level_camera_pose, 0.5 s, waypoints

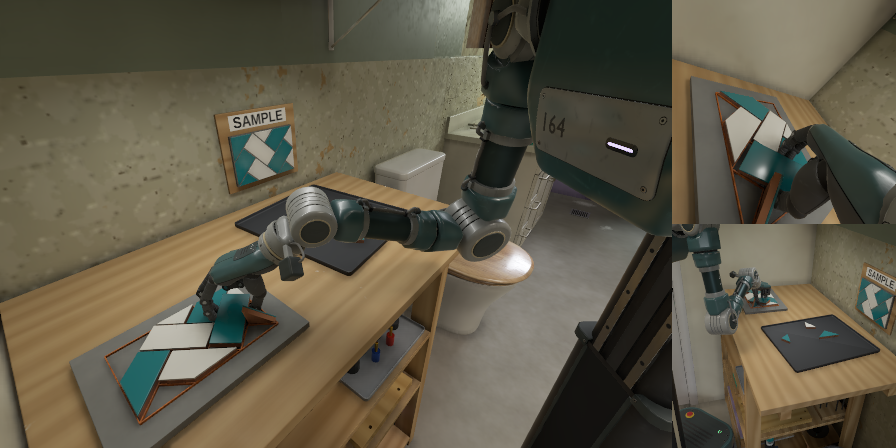R -181 387 387, -20 98 -3, -98 -20 -5, 44, tips 9 19 123, 23 78 125, 6 78 126, -10 43 56, -22 42 51. Base. Camera 424, -1 49 87, 100 1 0
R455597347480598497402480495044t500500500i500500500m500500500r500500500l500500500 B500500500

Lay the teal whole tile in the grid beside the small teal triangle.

R455597348481598496402480495029t508509499i499492499m499491498
